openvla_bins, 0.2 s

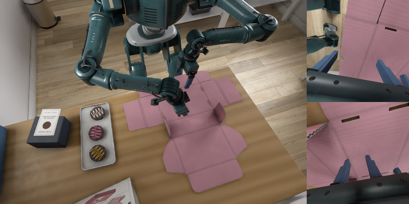R 129 31 779, 36 37 86, -30 -83 48, 40. L 140 -116 851, -12 60 79, 29 78 -55, 100. Base. Camera 724, -1 -50 -87

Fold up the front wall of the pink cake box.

128 128 128 128 128 128 92 127 128 128 128 128 128 233 128 128 128
